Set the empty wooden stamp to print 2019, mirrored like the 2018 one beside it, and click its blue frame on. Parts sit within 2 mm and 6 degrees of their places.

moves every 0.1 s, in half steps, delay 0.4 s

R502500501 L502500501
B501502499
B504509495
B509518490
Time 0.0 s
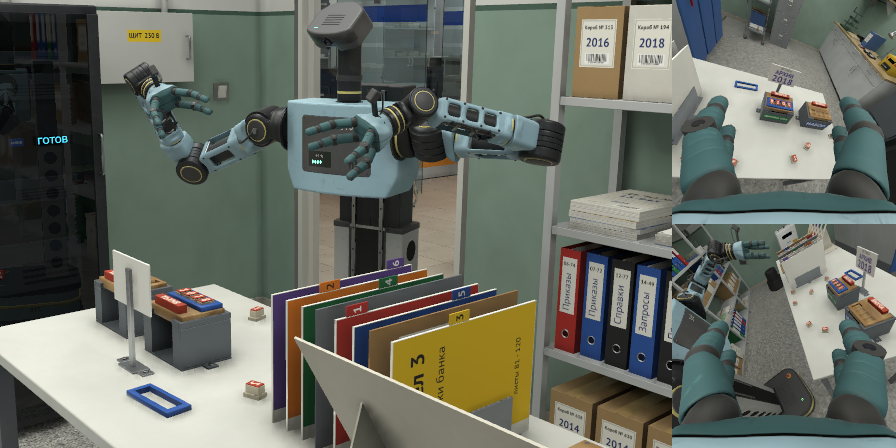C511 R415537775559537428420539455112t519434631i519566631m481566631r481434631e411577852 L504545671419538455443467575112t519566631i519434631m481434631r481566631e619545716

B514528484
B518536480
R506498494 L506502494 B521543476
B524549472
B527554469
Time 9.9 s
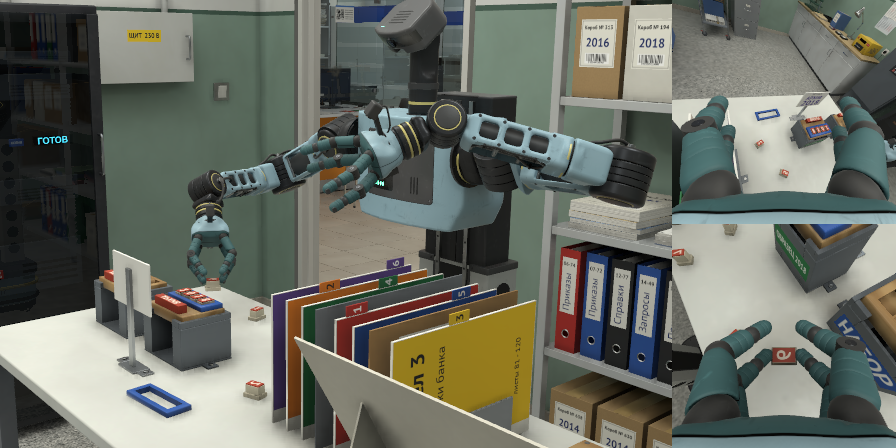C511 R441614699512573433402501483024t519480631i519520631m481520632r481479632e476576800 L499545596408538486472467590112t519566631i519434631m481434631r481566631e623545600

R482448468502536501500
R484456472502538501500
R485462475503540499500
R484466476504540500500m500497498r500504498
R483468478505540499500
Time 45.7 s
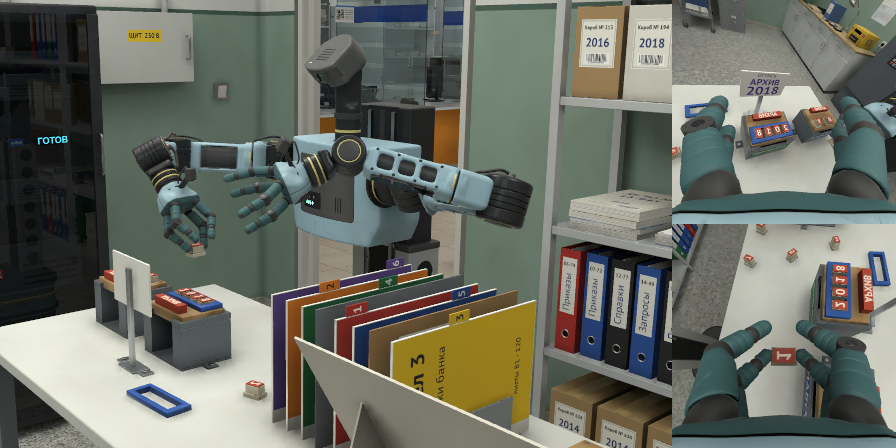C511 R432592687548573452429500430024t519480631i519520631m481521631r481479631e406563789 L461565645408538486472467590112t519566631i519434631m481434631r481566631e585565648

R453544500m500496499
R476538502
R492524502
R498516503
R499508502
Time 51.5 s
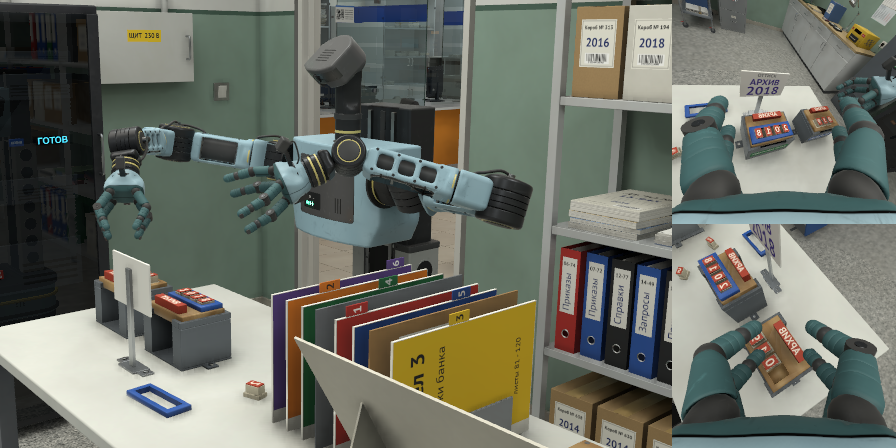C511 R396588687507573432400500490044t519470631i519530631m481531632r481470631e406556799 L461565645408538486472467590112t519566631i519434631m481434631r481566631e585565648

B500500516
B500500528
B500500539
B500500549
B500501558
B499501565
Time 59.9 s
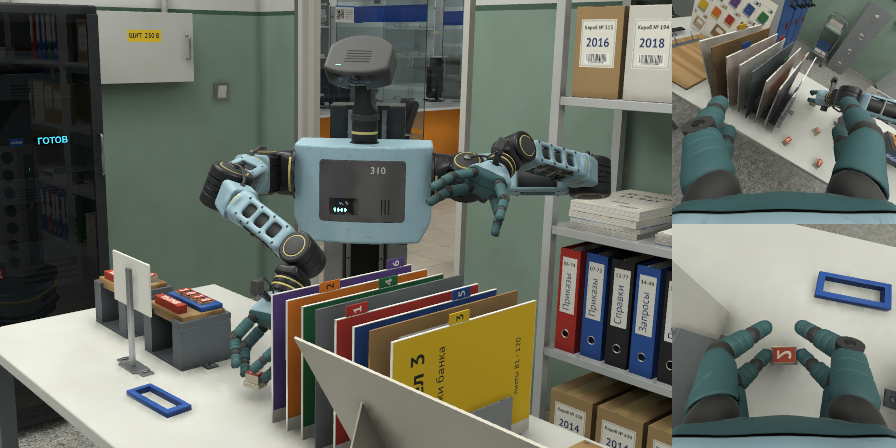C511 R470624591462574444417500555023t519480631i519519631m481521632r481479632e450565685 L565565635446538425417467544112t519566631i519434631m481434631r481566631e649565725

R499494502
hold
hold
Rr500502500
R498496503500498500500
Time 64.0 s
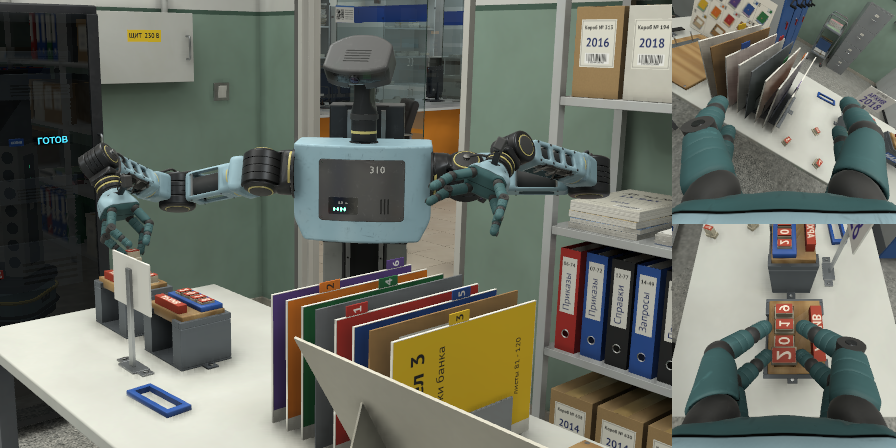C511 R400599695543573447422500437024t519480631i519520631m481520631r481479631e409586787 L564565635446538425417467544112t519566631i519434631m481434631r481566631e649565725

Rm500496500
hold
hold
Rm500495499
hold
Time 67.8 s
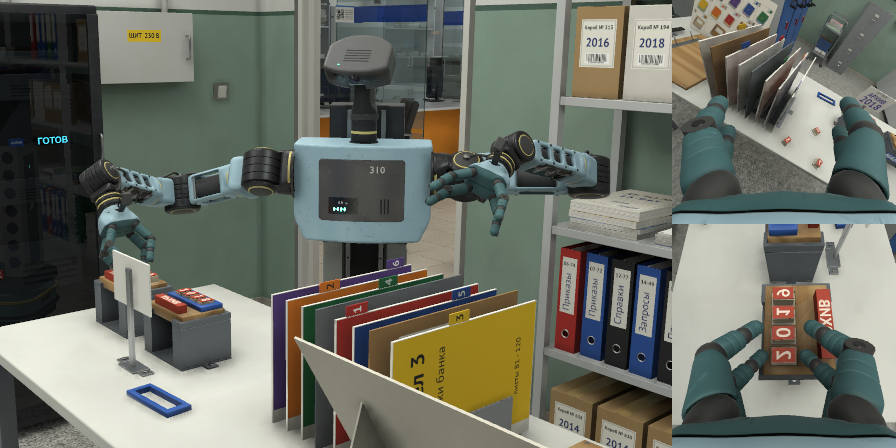C511 R400608695542573447422500438042t519471631i519529631m481527631r481472630e411588789 L564565635446538425417467544112t519566631i519434631m481434631r481566631e649565725

R503454499500504500500
R506432494500508500500
R516418481498514499500e486488485
R525418469498520499500e483488481
R533428452497526498500e481484477
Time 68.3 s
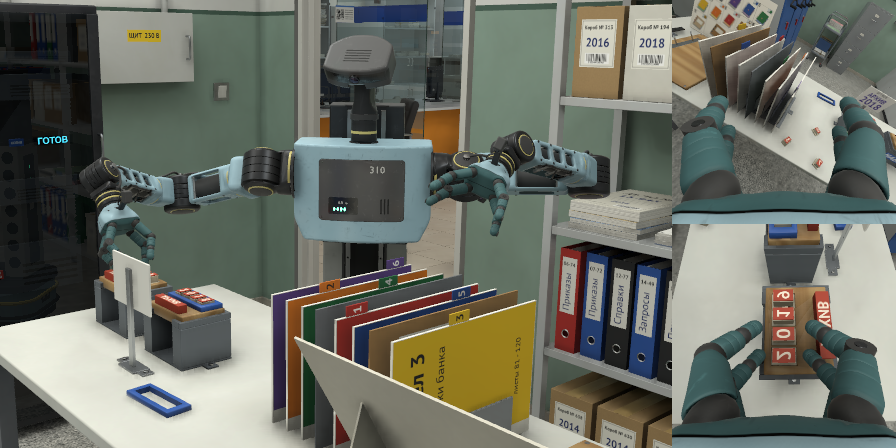C511 R400606695542573447422500438044t519470631i519530631m481530631r481470631e411588789 L564565635446538425417467544112t519566631i519434631m481434631r481566631e649565725

R535440440497528498500e478482473
R534454434497528498500
R530466437496524500500
R523476449496518500500
R514484464496512500500
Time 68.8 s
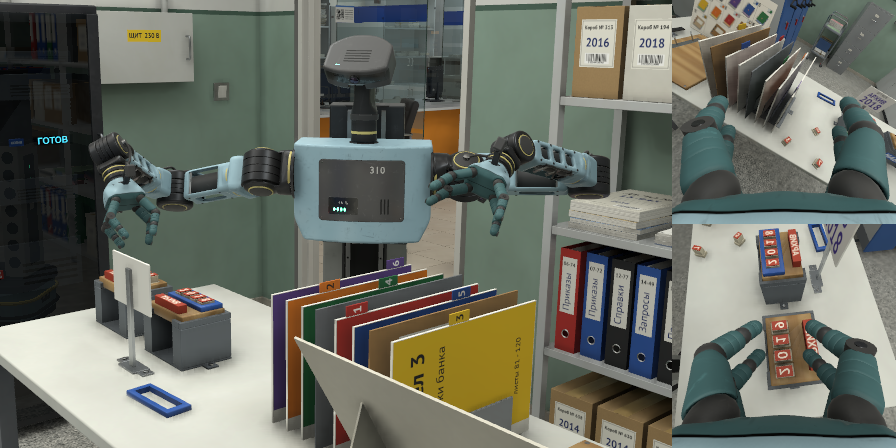C511 R403591689535573441414500449044t519470631i519530631m481530631r481470631e408585786 L564565635446538425417467544112t519566631i519434631m481434631r481566631e649565725

R507492481
R504496493498504499500
hold
hold
hold
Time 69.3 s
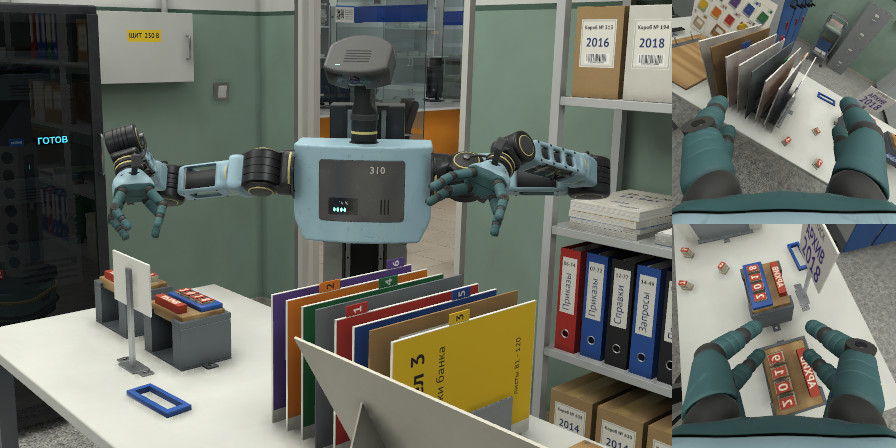C511 R408585678527572436408500461044t519470631i519530631m481530631r481470631e404581781 L564565635446538425417467544112t519566631i519434631m481434631r481566631e649565725

hold
B502503498
B506510494
B510517489
B514524484
B518530480
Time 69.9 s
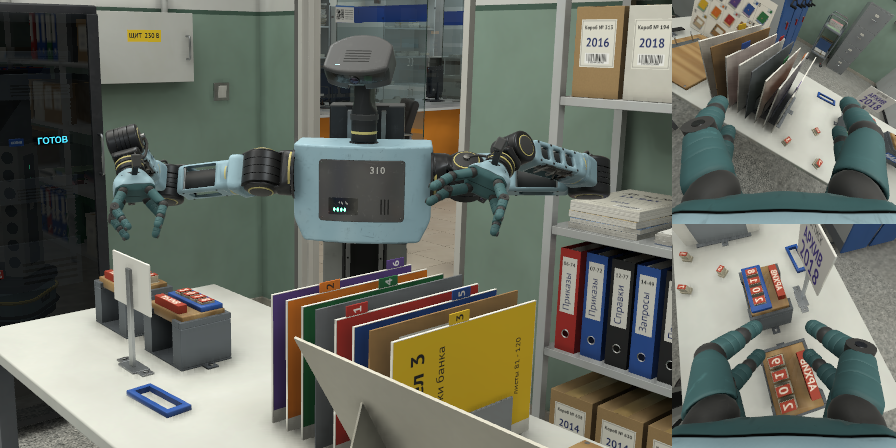C511 R408585677526571435407500462044t519470631i519530631m481530631r481470631e403580780 L564565635446538425417467544112t519566631i519434631m481434631r481566631e649565725

B523536476
B526541473
B529546469
B531550466
B534554464
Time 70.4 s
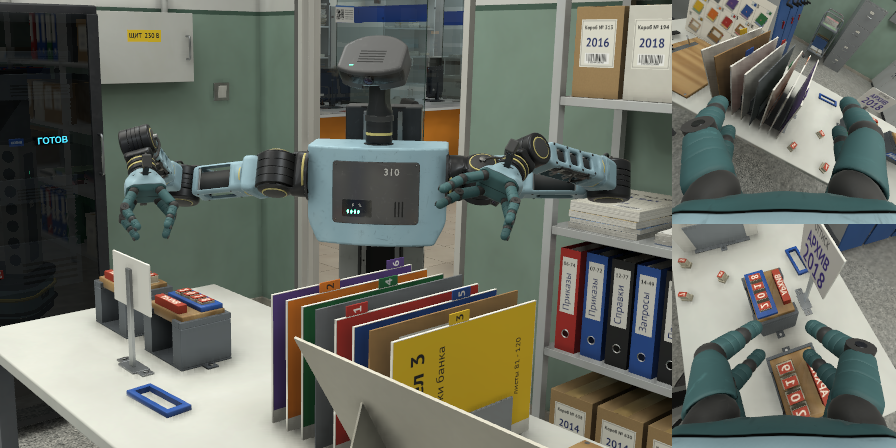C511 R414585675523571433405500467044t519470631i519530631m481530631r481470631e413580779 L568565624442538428419467548112t519566631i519434631m481434631r481566631e657565712

B536557463
B538559461
B539560460
B539560459
B538560459
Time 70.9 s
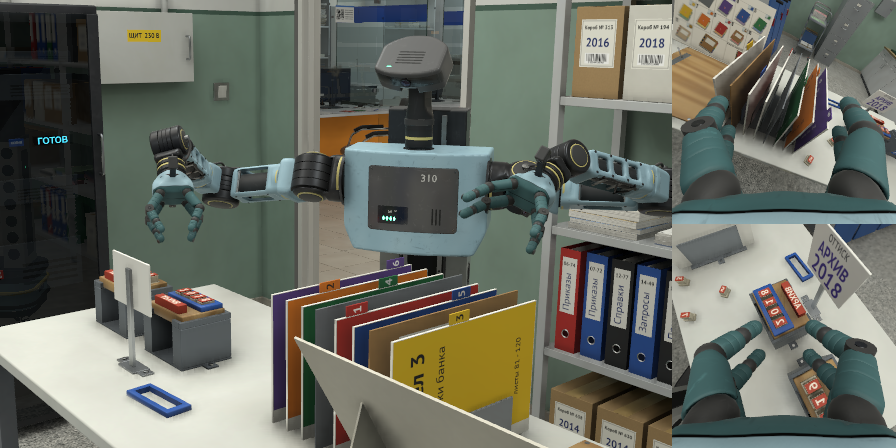C511 R428585669514571431402500479044t519470631i519530631m481530631r481470631e439580773 L574565600433538436426467558112t519566631i519434631m481434631r481566631e672565678

B538559460
B537558462
B535555463
B532552465
B530548468
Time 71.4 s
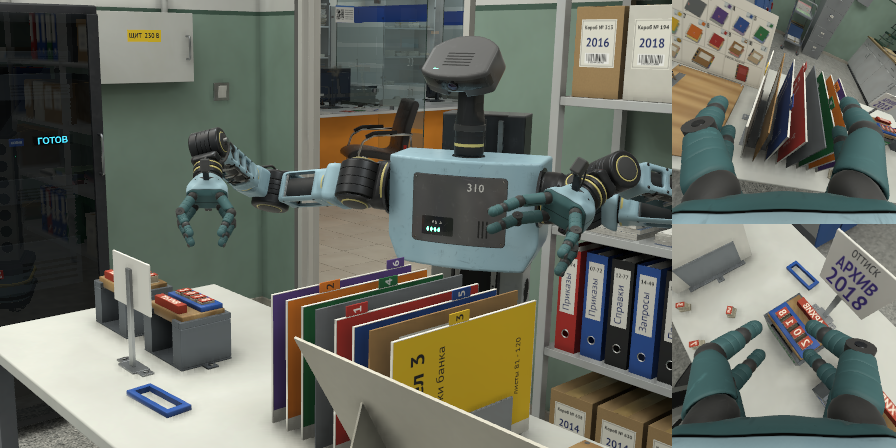C511 R444585660504571430400500494044t519470631i519530631m481530631r481470631e470580760 L578565569424538447435467569112t519566631i519434631m481434631r481566631e687565631

B527543471
B524538475
B520532479
B516526483
B512519487
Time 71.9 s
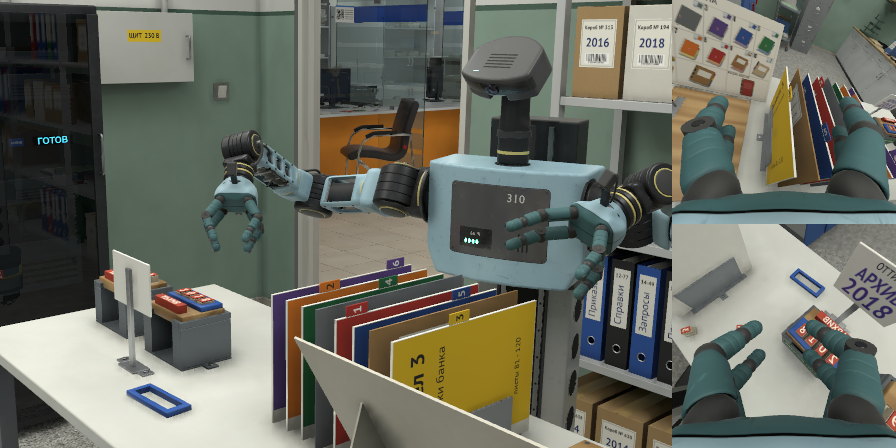C511 R457585649494571430400500507044t519470631i519530631m481530631r481470631e496580745 L578565542418538457445467576112t519566631i519434631m481434631r481566631e694565589

B508513491
hold
hold
hold
hold
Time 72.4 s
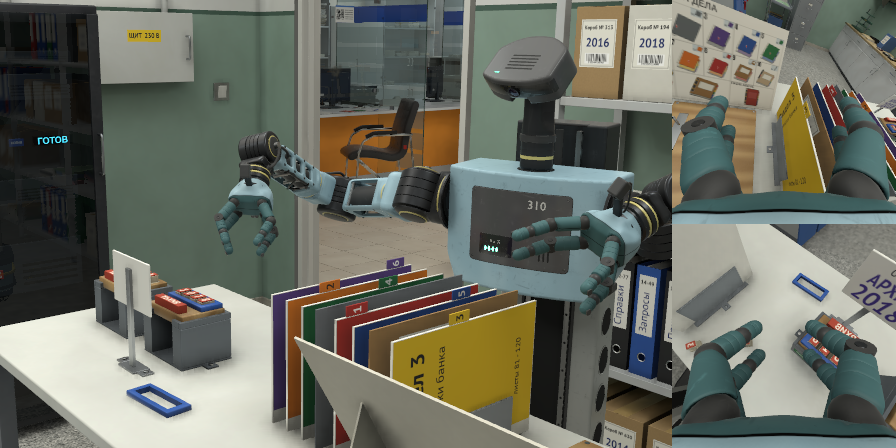C511 R463585643490571431401500514044t519470631i519530631m481530631r481470631e510580736 L576565528415538463450467580112t519566631i519434631m481434631r481566631e695565565

hold
hold
hold
hold
R498496487500504500500
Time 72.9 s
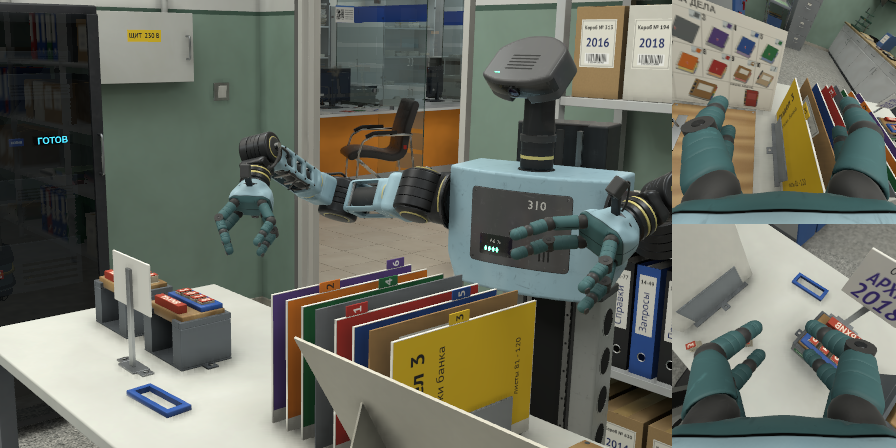C511 R463585644490571430401500514044t519470631i519530631m481530631r481470631e511580735 L576565528415538463450467580112t519566631i519434631m481434631r481566631e695565562

R493492468498510499500
R484490437497518501500
R476488411497526501500
R468492393496530502500
R462496383496532502500
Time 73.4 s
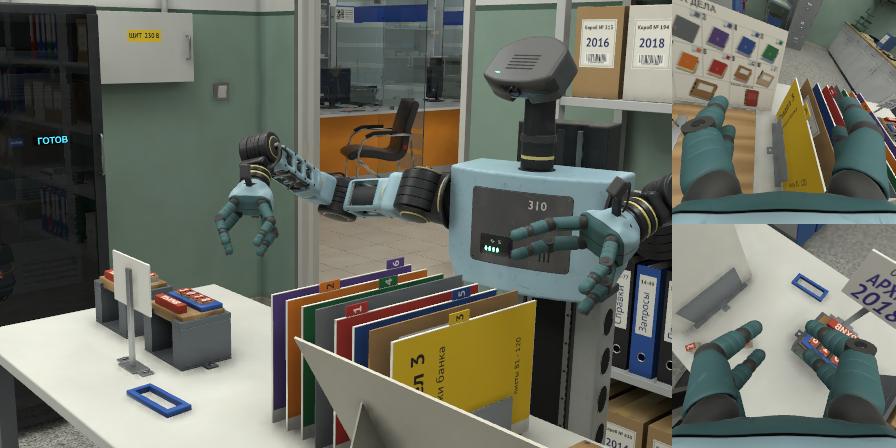C511 R462585642489571431401500516044t519470631i519530631m481530631r481470631e511580735 L576565528415538463450467580112t519566631i519434631m481434631r481566631e695565562

R457506380495534501500
R453514379494534503500
R447526381494534503500
R443536383495534504500
R439550390495534504500e451470397
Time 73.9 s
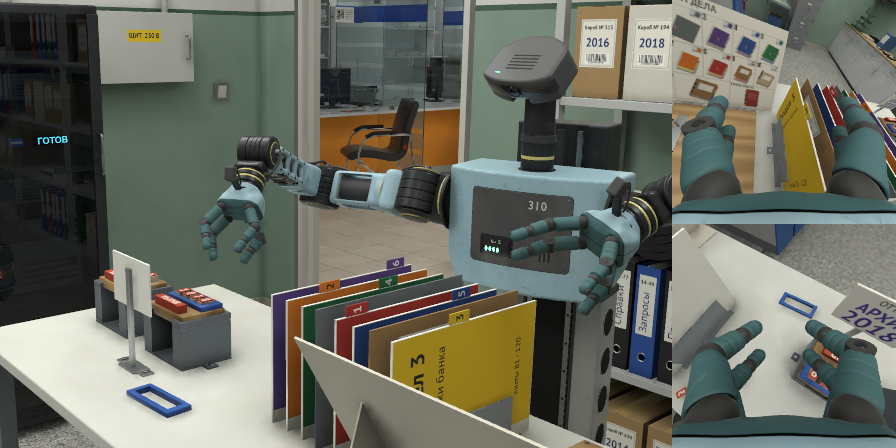C511 R456583623476570433406500533044t519470631i519530631m481530631r481470631e500572727 L576565528415538463450467580112t519566631i519434631m481434631r481566631e695565562

R438562396495534504500e458476394
R437578410495534504500e468482397
R441594423495532504500
R447610441497530505500
R457618459497526505500
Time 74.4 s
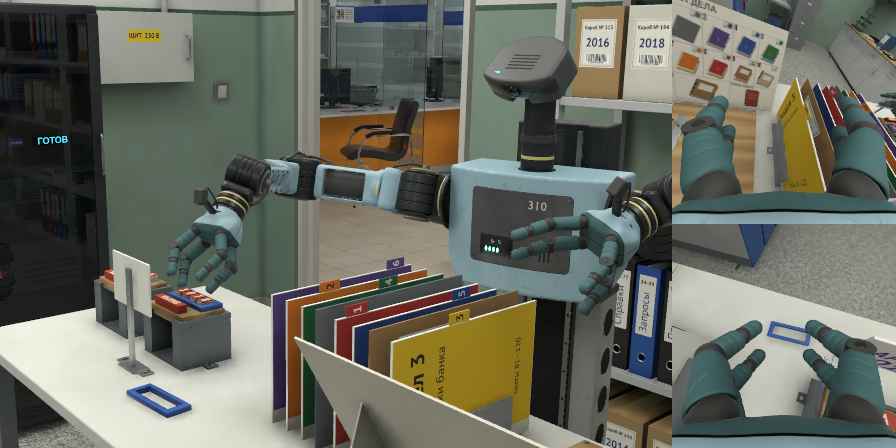C511 R443591599460569439416500555044t519470631i519530631m481530631r481470631e487564708 L576565528415538463450467580112t519566631i519434631m481434631r481566631e695565562

R472606477498518503500
R483584490498512503500
R492556498499506502500
R497532501
R501516503
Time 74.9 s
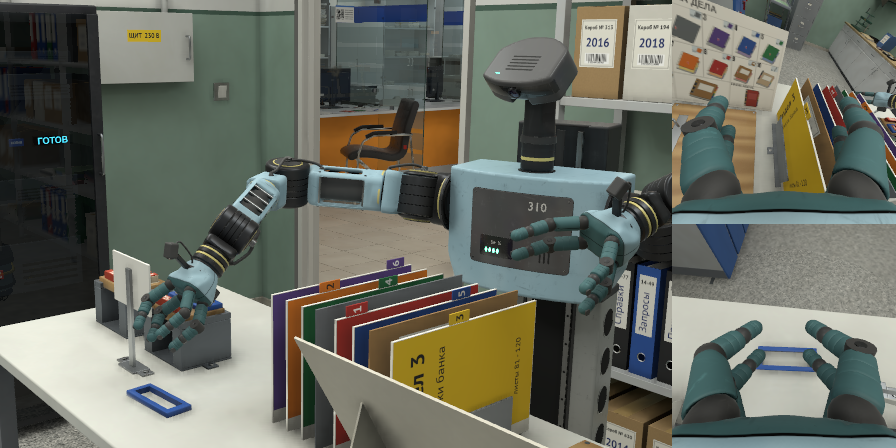C511 R432611585447567447429500571044t519470631i519530631m481530631r481470631e482563689 L576565528415538463450467580112t519566631i519434631m481434631r481566631e695566562

hold
hold
hold
hold
Rt500496500i500504500m500504501r500496500
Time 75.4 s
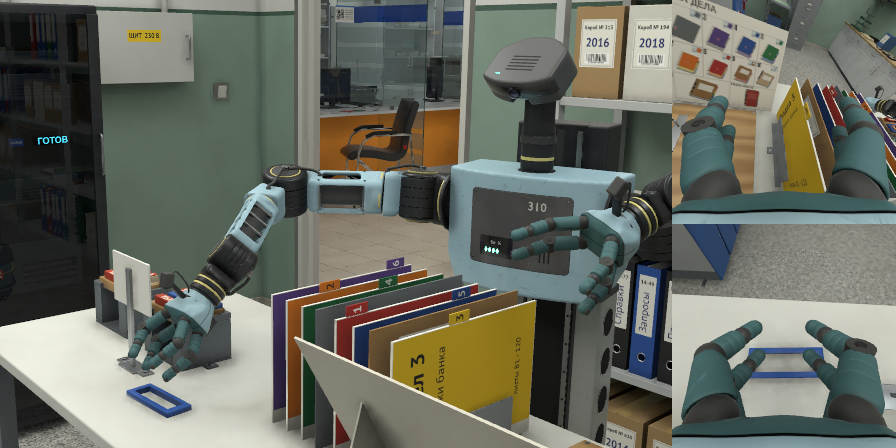C511 R430621584445566449432500573044t519470631i519530631m481530631r481470631e481566684 L576565528415538463450467580112t519566631i519434631m481434631r481566631e695566562

Rt500480501i500520501m500520502r500480501
Rt500457495i500544495m500544495r500456495
Rt500445484i500556484m500556484r500444484
Rt500457482i500548480m500548480r500452480
Rt500475485
Rt500490492
hold
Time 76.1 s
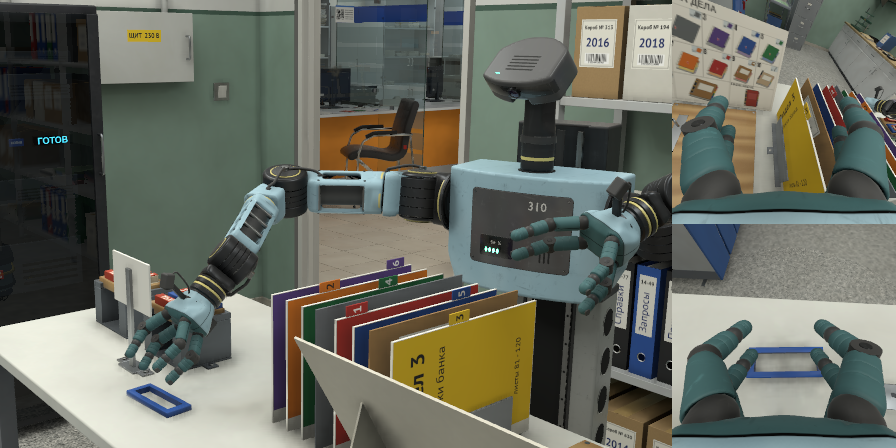C511 R430621584445566449432500573080t519451632i519547633m481547633r481453633e481567684 L576565528415538463450467580112t519566631i519434631m481434631r481566631e695566562

hold
R501510503t500512507i500487508m500487508r500513508
R501524503
R501538505t500506504i500488508
R501546505t500503502i500495503m500497501r500503501
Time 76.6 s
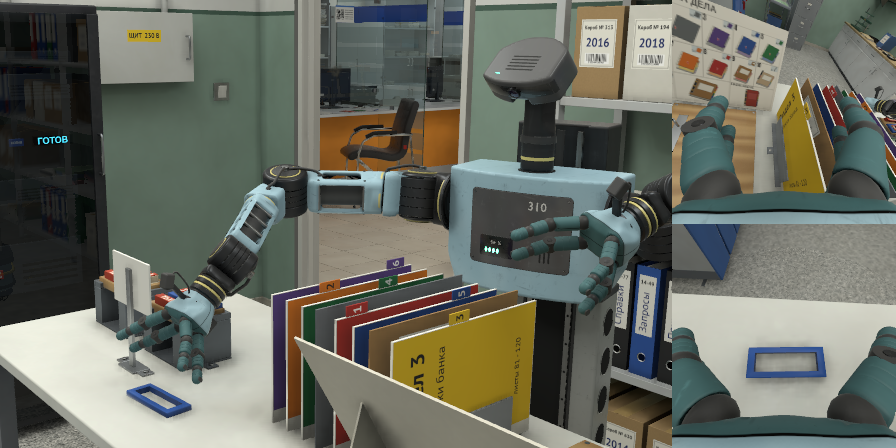C511 R430621585445566449432500573112t519408615i519594613m481594613r481406613e481567684 L576565528415538463450467580112t519566631i519434631m481434631r481566631e695566562

R501548505t500502501i500499500
R500542504t500508504i500493504m500494504r500506504
R501534503t500500499i500500499m500499501r500501501
R501522503t500506503i500489505m500488506r500512506
Rt500497499i500502499m500501499r500499499
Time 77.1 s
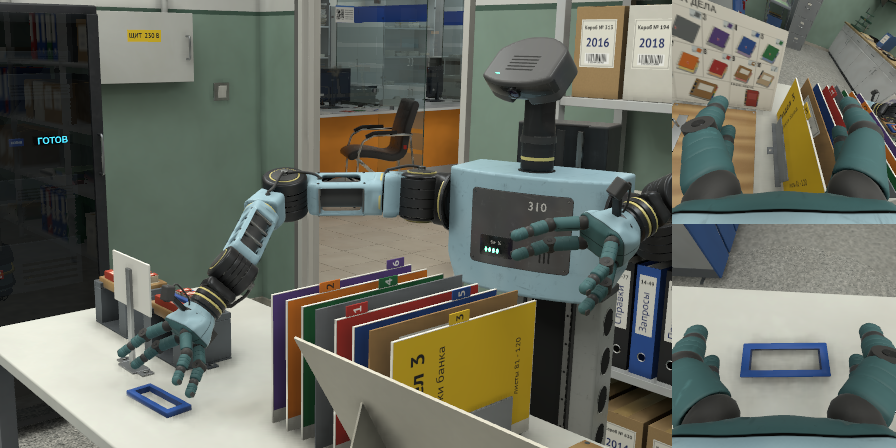C511 R430627585445566449432500573112t519418621i519581622m481582621r481418621e481568684 L576565528415538463450467580112t519566631i519434631m481434631r481566631e695566562

R501504503
hold
R502500501
hold
hold
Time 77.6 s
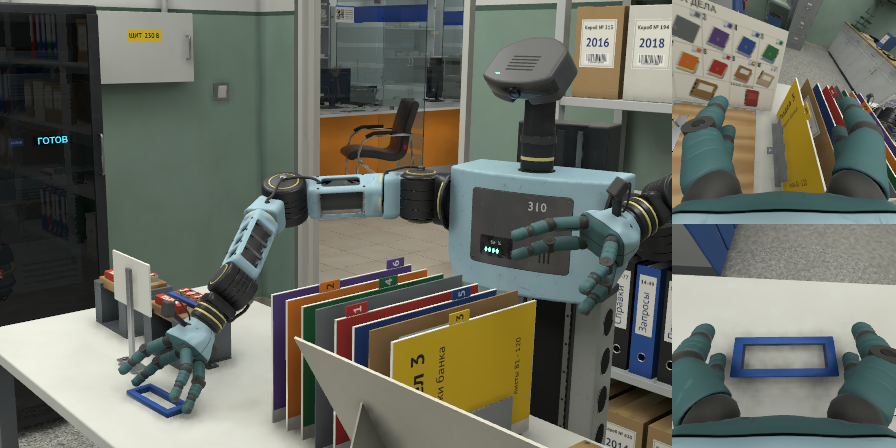C511 R430633585445566449432500573112t519422623i519576624m481577624r481423624e481571683 L576565528415538463450467580112t519566631i519434631m481434631r481566631e695566562

Rt500512508i500488508m500488508r500512508
Rt500505502i500494503m500495503r500505503
Rt500505503i500496503m500496503
Rt500505503i500494503m500495503r500505503
Rt500503503i500496503m500496503r500504503
Rt500504503i500495503m500495503
Rt500503501i500499501r500501501
